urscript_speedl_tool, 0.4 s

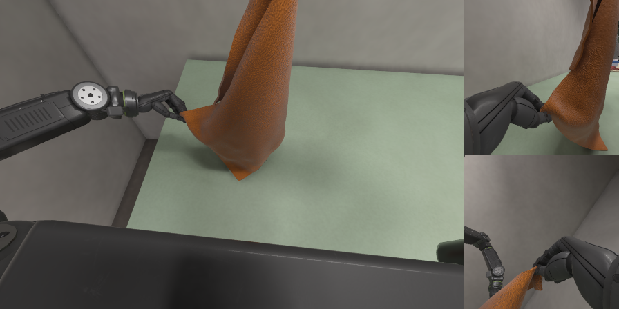R 67 43 291, -69 72 5, -70 -69 18, 0, tips 13 38 104, 19 43 106, 4 42 106, -11 38 102, -23 40 92. L -131 385 339, 68 70 -21, -54 28 -80, 0, tips 15 -33 105, 18 -43 106, 4 -43 106, -11 -38 102, -23 -40 92. Base. Head 6 60. Camera 1364, 0 87 50, 100 0 0

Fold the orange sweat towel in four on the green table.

speedl(in_tool([-0.045, -0.035, -0.023, -0.12, -0.25, 0.29]), a=5) # right
rq_move(255) # right
set_thumb([0.000, 0.000, 0.000]) # right
set_index([0.000, 0.000, 0.000]) # right
set_middle([0.000, 0.000, 0.000]) # right
set_ring([0.000, 0.000, 0.000]) # right
set_little([0.000, 0.000, 0.000]) # right
speedl(in_tool([0.002, -0.023, -0.058, 0.20, -0.27, -0.09]), a=5) # left
rq_move(255) # left
set_thumb([0.000, 0.000, 0.000]) # left
set_index([0.000, 0.000, 0.000]) # left
set_middle([0.000, 0.000, 0.000]) # left
set_ring([0.000, 0.000, 0.000]) # left
set_little([0.000, 0.000, 0.000]) # left
set_base([0.000, 0.000, 0.000])
set_head([0.00, 0.00])
